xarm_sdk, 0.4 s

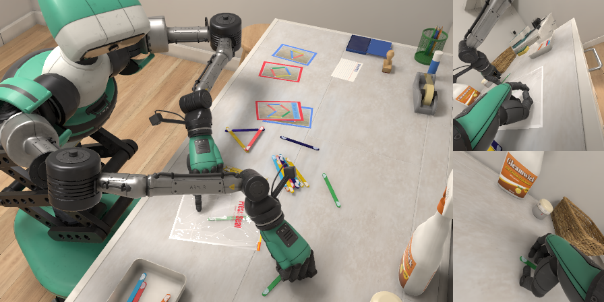R 786 -229 -4, 0 -1 -100, 94 -34 0, 9, tips 18 30 107, 18 64 107, 6 43 74, -10 41 66, -21 39 60. L 520 -104 -6, 13 -20 -97, -55 80 -24, 0, tips 32 -78 94, 29 -110 121, 6 -40 64, -10 -38 58, -22 -38 55. Camera 856 -777 821, -27 68 -68, 92 39 2
right.set_servo_cartesian([786.3, -228.6, -4.3, 179.9, 0.4, 70.3])
right.set_gripper_position(75)
right.move_thumb(17.7, 30.1, 106.5)
right.move_index(18.0, 63.9, 107.5)
right.move_middle(6.2, 43.4, 74.3)
right.move_ring(-10.1, 40.5, 66.1)
right.move_little(-21.4, 39.2, 59.6)
left.set_servo_cartesian([520.4, -103.6, -6.1, -166.1, -0.6, -145.3])
left.set_gripper_position(0)
left.move_thumb(32.3, -77.7, 94.1)
left.move_index(28.9, -109.8, 121.3)
left.move_middle(5.6, -40.2, 63.7)
left.move_ring(-9.8, -37.6, 58.3)
left.move_little(-22.2, -37.6, 55.0)

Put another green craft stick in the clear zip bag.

right.set_servo_cartesian([786.6, -228.7, -4.8, 179.9, 0.4, 70.4])
right.set_gripper_position(4)
right.move_thumb(17.7, 35.1, 106.6)
right.move_index(18.6, 57.1, 108.2)
right.move_middle(6.1, 43.3, 74.0)
right.move_ring(-10.2, 40.6, 66.1)
right.move_little(-20.4, 39.1, 59.7)
left.set_servo_cartesian([520.6, -103.7, -7.4, -166.5, -0.5, -145.3])
left.move_index(28.0, -107.7, 122.0)
left.move_middle(5.4, -40.5, 64.5)
left.move_ring(-9.9, -38.2, 58.2)
left.move_little(-21.8, -37.7, 55.5)
